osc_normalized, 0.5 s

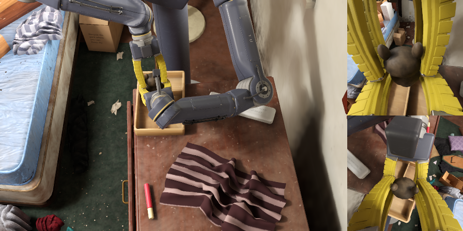R 453 177 1087, 40 37 -84, 68 -73 0, 51. L 441 169 1039, -61 -55 -57, -68 74 1, 60. Camera 1120 673 2255, -43 -27 -86, -45 89 -6

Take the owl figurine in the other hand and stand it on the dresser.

[-0.001, 0.000, -0.007, 0.001, 0.002, 0.000, -0.55, 0.000, 0.000, 0.000, 0.000, 0.000, 0.000, 0.08]
